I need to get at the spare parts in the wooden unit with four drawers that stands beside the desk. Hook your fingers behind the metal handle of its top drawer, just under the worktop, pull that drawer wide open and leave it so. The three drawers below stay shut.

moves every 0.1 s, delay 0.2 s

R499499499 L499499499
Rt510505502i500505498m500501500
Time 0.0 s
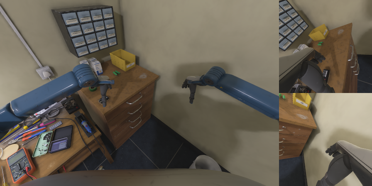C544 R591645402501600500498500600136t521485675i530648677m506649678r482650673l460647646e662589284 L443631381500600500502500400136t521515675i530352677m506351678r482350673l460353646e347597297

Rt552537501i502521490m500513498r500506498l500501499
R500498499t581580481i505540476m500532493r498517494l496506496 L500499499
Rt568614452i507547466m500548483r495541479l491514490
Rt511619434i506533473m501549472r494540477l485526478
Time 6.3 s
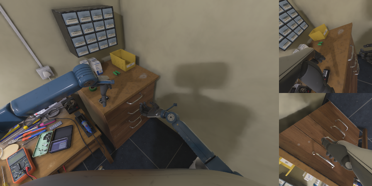C544 R507669406429462559471593524000t591636613i533614649m507620658r481611650l455597629e608659262 L443631382500600500502500400136t521515675i530352677m506351678r482350673l460353646e348597297

R501499499
hold
hold
R496500503
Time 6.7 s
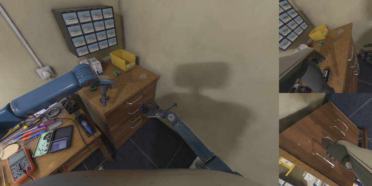C544 R507669406429463559471593524000t591636613i533614649m507620658r481611650l455597629e608659262 L443631382500600500502500400136t521515675i530352677m506351678r482350673l460353646e348597297

R489502510
R481504517
R477505522
R477504523
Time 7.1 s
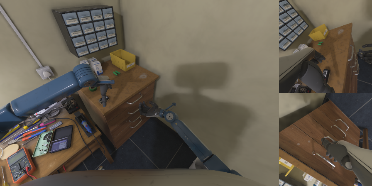C544 R504669409429462559471593524000t591636613i533614649m507620658r481611650l455597629e606659264 L443631382500600500502500400136t521515675i530352677m506351678r482350673l460353646e348597297

R479499520
R484494515
R489490510
R495487506
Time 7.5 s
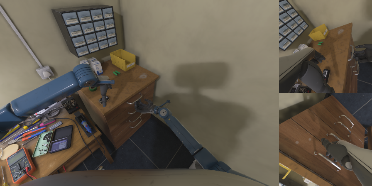C544 R495671417429462559471592525000t591636613i533614649m507620658r481611650l455597629e597659273 L443631381500600500502500400136t521515675i530352677m506351678r482350673l460353646e348597297

R498485501
R501483500
R500481500500500500500l500501501
R500482501
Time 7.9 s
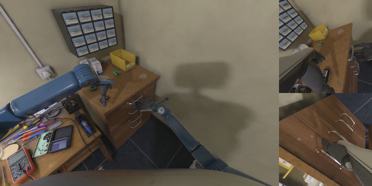C544 R493666419428463559472593524000t591636613i533614649m507620658r481612650l455597629e594659276 L443631381500600500502500400136t521515675i530352677m506351678r482350673l460353646e348597297

R501486499
R503490497r500499500
R506493494
R513496487l500499500
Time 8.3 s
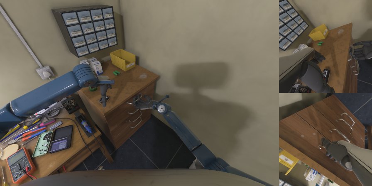C544 R493661419428464559472593524000t591636613i533614649m507620658r481613650l455599630e595658277 L443631381500600500502500400136t521515675i530352677m506351678r482350673l460353646e348597297

R521497480r500495499
R530498471
R537497464i500498499r500493498
R542497460r500492498 L502498498
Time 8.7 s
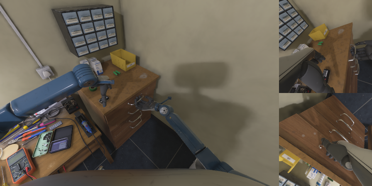C544 R498660414429462559471592525000t591636613i533615649m507620658r481615651l455597630e599659272 L443631381500600500502500400136t521515675i530352677m506351678r482350673l460353646e348597296

R544497458
R545497458r500492499
R545497457e542483461 L500499499
R545497457r501493499
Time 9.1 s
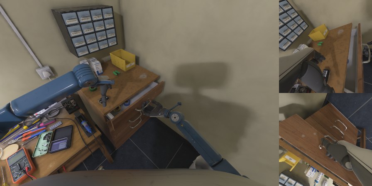C544 R514661400429463560472593524000t591636613i533614649m507620658r481613650l455597629e613657258 L443631381500600500502500400136t521515675i530352677m506351678r482350673l460353646e348597297

R545497456r501493499
R545496457r501492499
R546497457l501501500
R546497457
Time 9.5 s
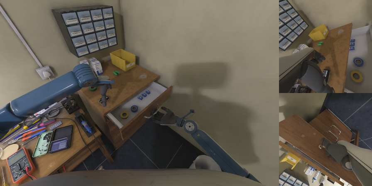C544 R531661383429463560472593524000t591636613i533614649m507620658r481613650l455597629e630649241 L443631381500600500502500400136t521515675i530352677m506351678r482350673l460353646e348597297

R545497457
R545497457r500492498
R545497457
R544497459
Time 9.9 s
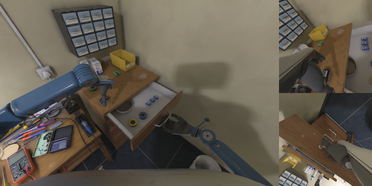C544 R549661366428463559472593523000t591636613i533614649m507620658r481612650l456597629e642639222 L443631382500600500502500400136t521515675i530352677m506351678r482350673l460353646e347597297

R541497461
R536497466l499500500
R531497471
R525497476
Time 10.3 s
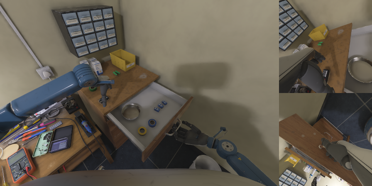C543 R566661350428464559472593523000t591636613i533614649m507620658r481612650l455597629e644631202 L443631382500600500502500400136t521515675i530352677m506351678r482350673l460353646e347597297

R521497481r501492499
R516497485 L499499499
R511497490
R506497494
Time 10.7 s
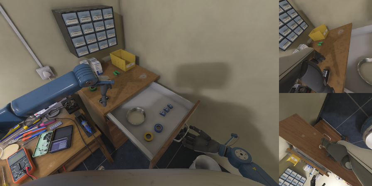C543 R575661341428463559471593524000t591636613i533614649m507620658r481612650l455597629e641628190 L443631382500600500502500400136t521515675i530352677m506351678r482350673l460353646e347597298

R503497498500500500500i500501500
R501497499r501492499
Rl501501501
hold
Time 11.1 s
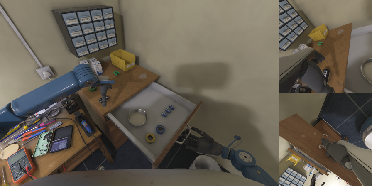C543 R577661339428462559471593524000t591636613i533614649m507620658r481611650l454597629e639627187 L443631382500600500502500400136t521515675i530352677m506351678r482350673l460353646e347597298

R501498500
R500503501r501492498
R500509501
R500517501
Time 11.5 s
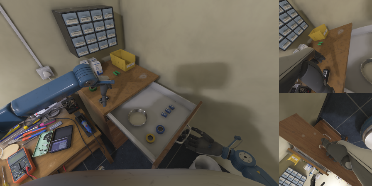C543 R577661339428462559471592524000t591636613i533615649m507620658r481611650l455597630e639627186 L443631382500600500502500400136t521515675i530352677m506351678r482350673l460353646e347597298

R501524500r500497499l500503500
R504526496r500500499
R508524491r500501498l499505501
R515517483r500502498l499501501
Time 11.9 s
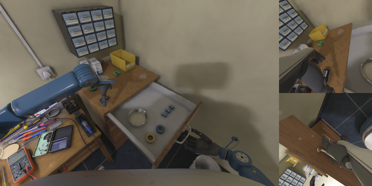C543 R577667340428462559470593524000t591636613i533615649m507620658r482605651l456595628e637630188 L443631382500600500502500400136t521515675i530352677m506351678r482350673l460353646e348597298

R522509476r499505501l500499500
R530503470r499505502
R534501466
R533499467
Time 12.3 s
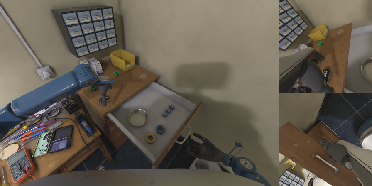C543 R584673333428463559471593524000t591636613i533615649m507620658r482609649l455598629e633631184 L443631382500600500502500400136t521515675i530352677m506351678r482350673l460353646e347597298

R527497472
R516497484
R506498494
hold
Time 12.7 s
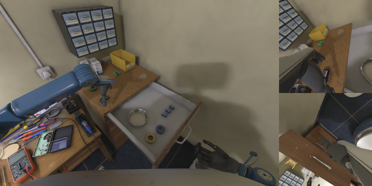C543 R597673321428464559472593523000t591636613i533615649m507620658r481611650l455598629e632625175 L443631382500600500502500400136t521515675i530352677m506351678r482350673l460353646e347597298

hold
hold
hold
hold
